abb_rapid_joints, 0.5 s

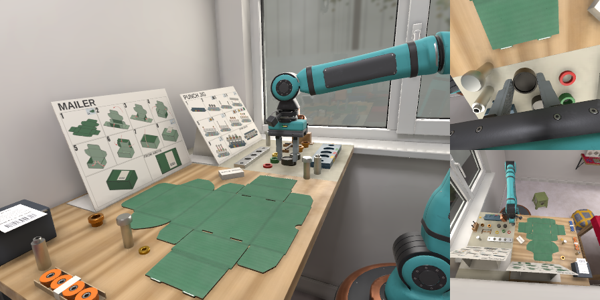R joints -5 -19 119 0 80 97, 458 34 55, 0 0 -100, 100 -5 0, 40. Camera 228 881 331, 46 -85 -27, -89 -46 -7
MoveAbsJ [-4.8,-19.0,118.7,0.2,80.5,97.5], vmax, fine, tool0;
g_MoveTo 39.5;

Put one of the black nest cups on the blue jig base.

MoveAbsJ [16.2,-25.7,122.0,-0.2,83.8,76.4], vmax, fine, tool0;
g_MoveTo 29.5;
